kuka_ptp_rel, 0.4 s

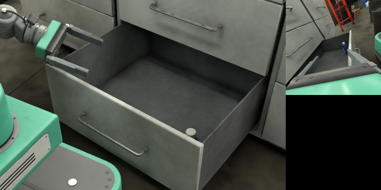R joints -47 61 2 97 81 34 -89, 482 24 368, 27 -91 -32, -95 -20 -22, 110. Torso joints 23. Camera -274 -555 994, 68 37 -63, 48 -88 0

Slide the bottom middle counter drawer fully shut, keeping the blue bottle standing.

PTP_REL {A1 -0.30, A2 -1.98, A3 0.78, A4 2.29, A5 -1.79, A6 0.06, A7 2.55}
GRIP(70.0)
